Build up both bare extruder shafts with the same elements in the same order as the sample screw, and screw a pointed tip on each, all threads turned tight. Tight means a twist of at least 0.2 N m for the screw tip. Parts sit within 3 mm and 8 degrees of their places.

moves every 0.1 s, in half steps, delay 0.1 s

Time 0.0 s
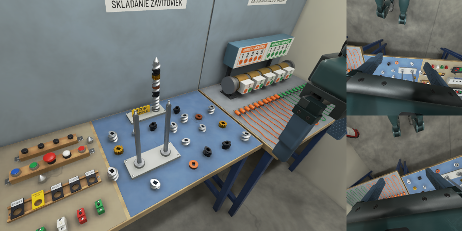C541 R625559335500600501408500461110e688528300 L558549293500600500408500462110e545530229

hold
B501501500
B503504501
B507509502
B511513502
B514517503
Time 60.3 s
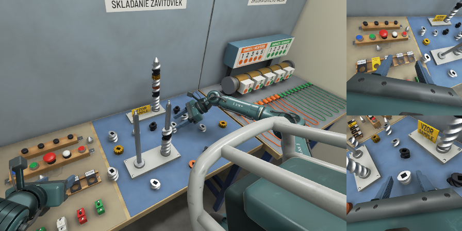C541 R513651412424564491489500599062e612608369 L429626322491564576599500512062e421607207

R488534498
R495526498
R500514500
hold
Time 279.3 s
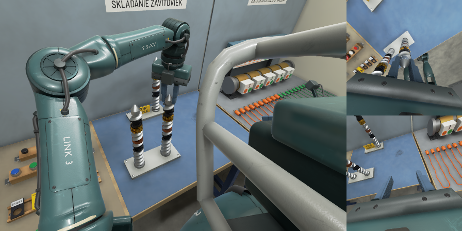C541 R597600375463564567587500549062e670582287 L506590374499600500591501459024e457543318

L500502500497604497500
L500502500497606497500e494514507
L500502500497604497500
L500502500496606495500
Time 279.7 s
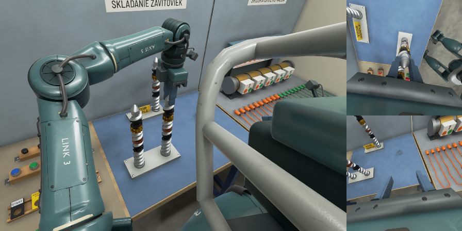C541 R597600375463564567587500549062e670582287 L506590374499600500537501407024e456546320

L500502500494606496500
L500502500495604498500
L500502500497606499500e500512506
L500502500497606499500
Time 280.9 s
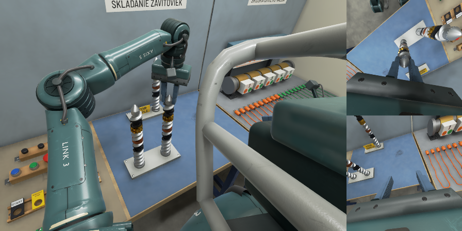C541 R597600375463564567587500549062e670582287 L506590374499600500407500537024e454556324

L503502501497524499500
L503502501499504498500
hold
hold
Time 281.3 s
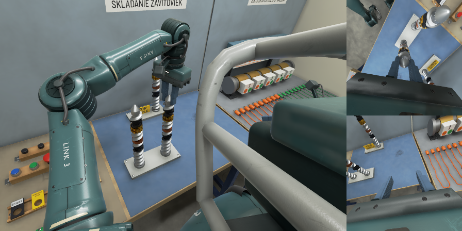C541 R597600375463564567587500549062e670582287 L506591374499600500421500561024e455557324

L503502501499498498512
hold
hold
hold
L500500500500492500500
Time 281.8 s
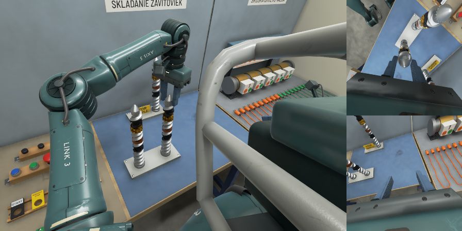C541 R597600375463564567587500549062e670582287 L507591374500600499420500560036e455557325

L500500500501454502500
L500500500503412501500e497486493
L500498500503390501500
L499500498501388502500
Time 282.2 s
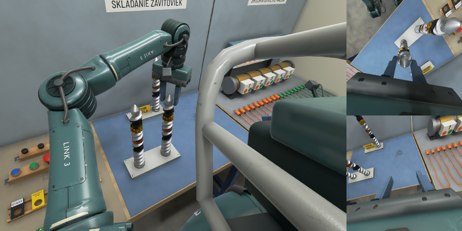C541 R597600375463564567587500549062e670582287 L507591374500600499405500531036e455556324

L500500500501388502500
L500500500501386502500e501482493
L500500500501386502500
L500500500502386504500
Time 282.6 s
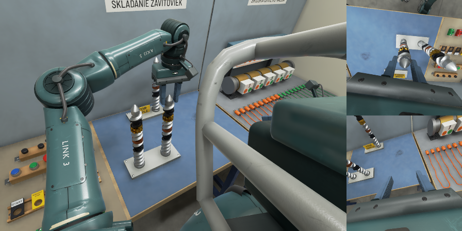C541 R597600375463564567587500549062e670582287 L507591374500600499413500451036e455553323

L500500500502386504500
L500498500503386503500
L498500501503386501500e502480488
L500500500503386501500
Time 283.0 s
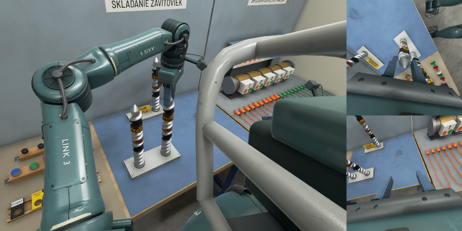C541 R597600375463564567587500549062e670582287 L507591374500600499489499401036e455549321

L500500500501388502500
L500500500501388502500
L498500501501386502500
L499498498502384504500e508476488
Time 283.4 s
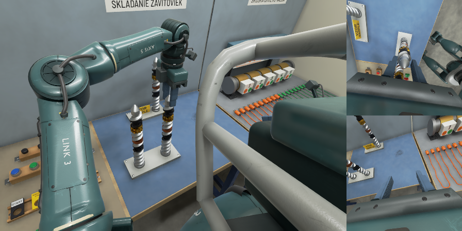C541 R597600375463564567587500549062e670582287 L506591374500600499566499425036e457545319

L500498500503386503500
L500500500503386503500
L500502500501388502500
L500500500501386502500e514478488
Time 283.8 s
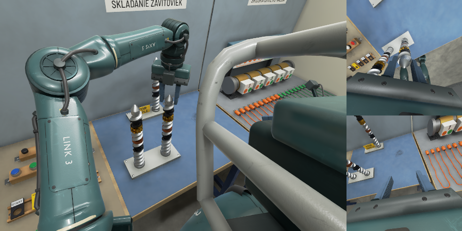C541 R597600375463564567587500549062e670582287 L506591374500600500599500488036e458542317

L500498500501386502500
L500498500501386502500
L500500500501388502500
L500500500502392504500
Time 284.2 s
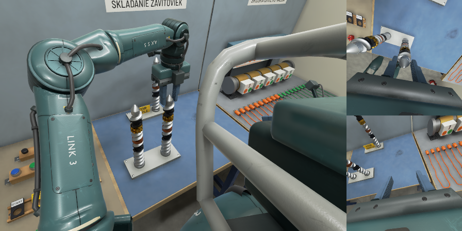C541 R597600375463564567587500549062e670582287 L506591374500600499575501566036e461537315

L500500500501432502500
L500500500500476500500
hold
L500500500500500500463
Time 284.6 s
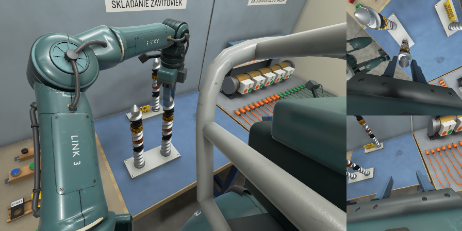C541 R597600375463564567587500549062e670582287 L506591374500600499533501594036e463535314

hold
hold
hold
L500500500500508500500
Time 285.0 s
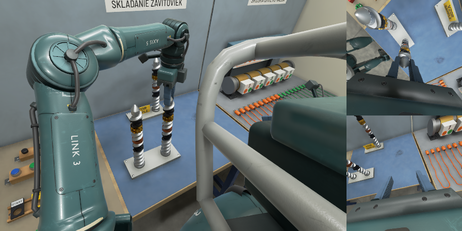C541 R597600375463564567587500549062e670582287 L506591374500600499533501594024e463535314

L500500500500546500500e496502502
L500500500499588498500
L500500500499610498500
L500500500498614496500
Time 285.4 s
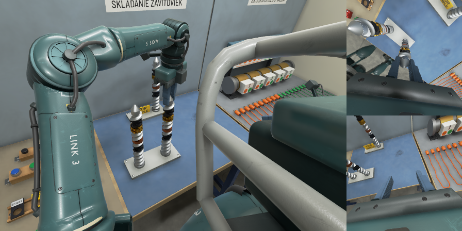C541 R597600375463564567587500549062e670582287 L506591374500600499570501572024e461537315

L500500500497614497500
L500500500497614499500e491518510
L500502500499614498500
L500502500498612496500
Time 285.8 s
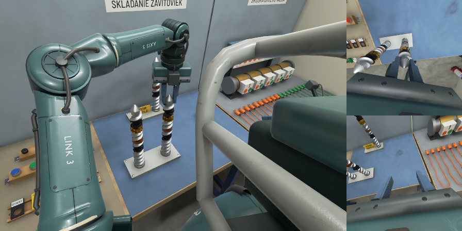C541 R597600375463564567587500549062e670582287 L506591374500600500600500506024e459541317

L500502500497614497500
L500502500497614497500
L500502500497614497500e494516507
L500502500497614497500
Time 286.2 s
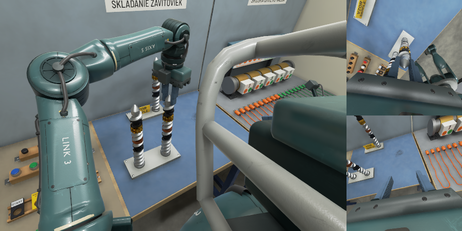C541 R597600375463564567587500549062e670582287 L506591374499600500572500430024e456545319

L500502500497614497500
L500502500496612495500
L500502500496614495500
L500502500495612498500
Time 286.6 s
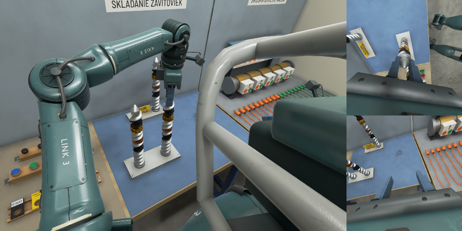C541 R597600375463564567587500549062e670582287 L506591374500600501487500401024e455550321

L500502500495614498500e500512506
L500502500495614498500
L500502500496614500500
L500502500497616499500
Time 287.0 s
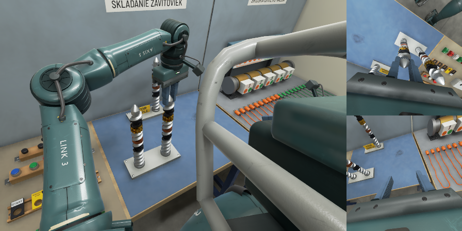C541 R597600375463564567587500549062e670582287 L506591374500600500424500435024e454552322

L500502500497616499500
L500502500497608499500
L500502500497570499500
hold
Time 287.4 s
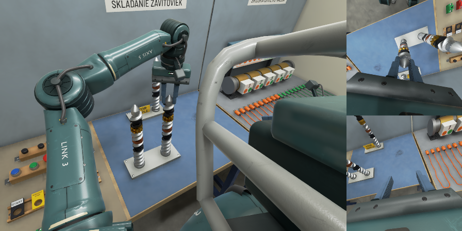C541 R597600375463564567587500549062e670582287 L506591374500600500401500517024e454556324

hold
hold
L500502500500504500526
hold
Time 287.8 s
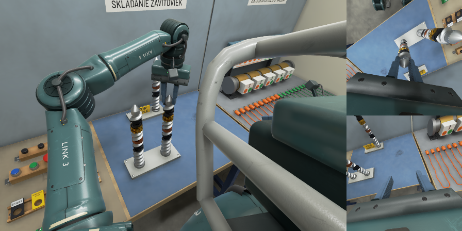C541 R597600375463564567587500549062e670582287 L506591374500600500402500521024e454556324

hold
hold
hold
hold
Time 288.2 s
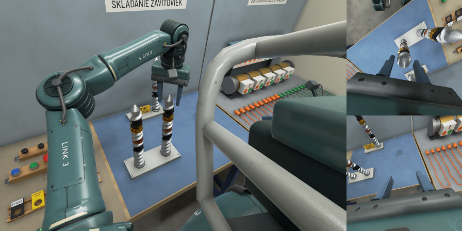C541 R597600375463564567587500549062e670582287 L506591374500600500403500523050e454556324

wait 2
L501480497500498500500
L501464493500496500500e510474492
L502470484500490500500e500468485
L499492472501484502500e485474480
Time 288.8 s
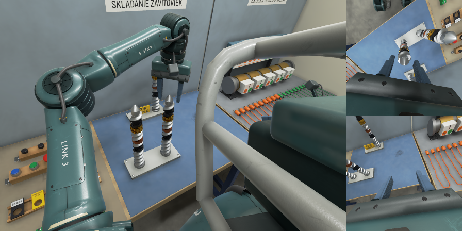C541 R597600375463564567587500549062e670582287 L507587373500600499402500520050e455554323

L495524457501476502500e463490478
L490552444500470500500e448506478
L482562436500466500500
L475560434500464500500
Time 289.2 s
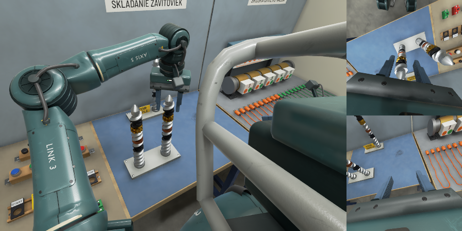C541 R597600375463564567587500549062e670582287 L505595361500600500400500498050e445552317

L464542435500464500500
L454524437498464501500
L442502442500464500500
L433488448500464500500
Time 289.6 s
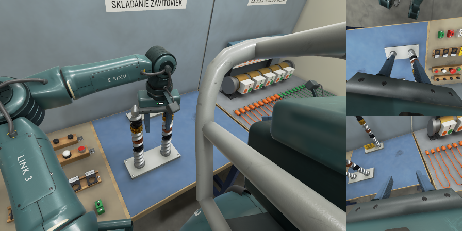C541 R597600375463564567587500549062e670582287 L495601348500600500404500472050e432554309

L424478458500464500500e441500436
L420476468498464501500e448502437
L418480484498464501500e455508443
L417486497498464501500e462514451
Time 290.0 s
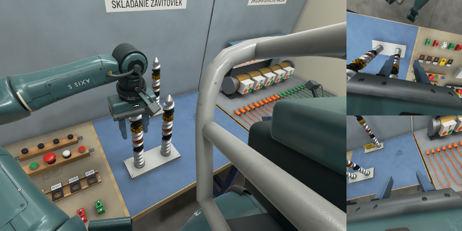C541 R597600375463564567587500549062e670582287 L480597341500600500413500450050e422555298

L417488513500464500500e471514460
L419490523501464502500
L420488533501466502500
L425486537499466503500
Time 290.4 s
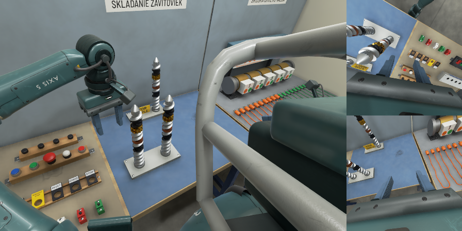C541 R597600375463564567587500549062e670582287 L463594344500600500430500429050e416558289

L441486535500472500500
L459486527500482500500
L478492515501490502500
L493498505
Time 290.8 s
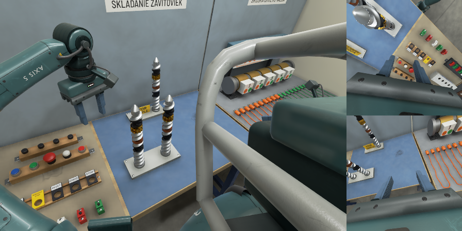C541 R597600375463564567587500549062e670582287 L451591351500600500444500417050e415558289

hold
hold
hold
hold
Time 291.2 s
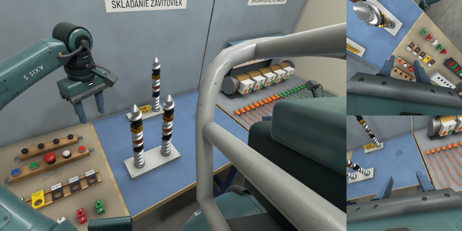C541 R597600375463564567587500549062e670582287 L451591351500600500444500417050e415558289

hold
hold
hold
hold
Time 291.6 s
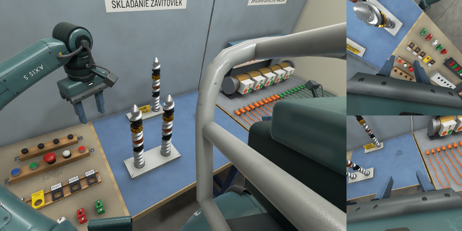C541 R597600375463564567587500549062e670582287 L451591351500600500444500417050e415558289

done
